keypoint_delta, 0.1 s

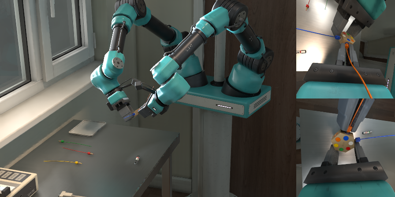R -88 714 1790, 53 77 -35, -17 -31 -93, 44. L -30 688 1772, -63 65 43, 32 -29 90, 8. Camera 1611, -1 34 94, 100 2 0

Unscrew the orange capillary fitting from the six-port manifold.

R500500500498497490501503509 L501497505490497491509504509
